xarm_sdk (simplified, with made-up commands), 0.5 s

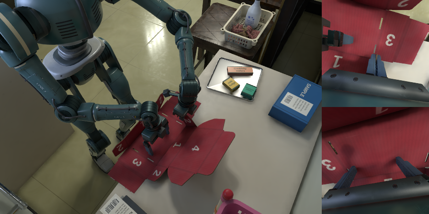R 480 -22 736, 15 2 -99, -12 99 0, 109. L 491 120 776, -11 -1 -99, -11 99 0, 2. Base. Camera 866 -389 1734, -41 41 -81, 75 66 -4
right.set_servo_cartesian([479.6, -22.5, 736.0, 179.9, 8.7, -173.1])
right.set_gripper_position(846)
left.set_servo_cartesian([491.3, 120.4, 775.7, -179.9, -6.1, -173.5])
left.set_gripper_position(17)
base.move(0.0, 0.0, 0.0)

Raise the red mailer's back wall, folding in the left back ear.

right.set_servo_cartesian([475.9, -24.1, 724.3, 179.9, 8.0, -172.7])
right.set_gripper_position(848)
left.set_servo_cartesian([474.9, 120.1, 762.0, -179.8, 14.4, -173.4])
left.set_gripper_position(0)
base.move(0.1, -0.1, 0.0)
